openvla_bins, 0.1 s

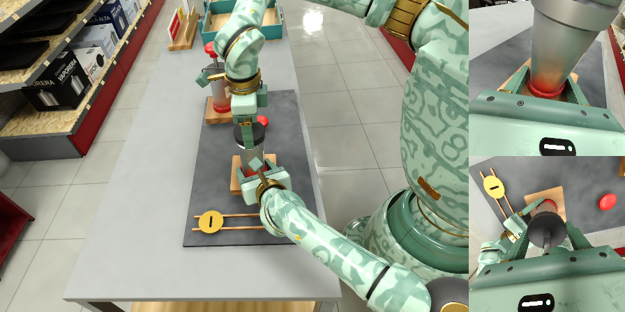R 34 -57 653, 13 67 73, 6 -74 67, 71. L 50 31 750, -22 -39 89, 95 -29 11, 70. Base. Camera 1383, -12 -67 -73

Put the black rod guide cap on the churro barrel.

128 128 128 133 155 157 137 128 128 128 128 128 128 137 128 128 128
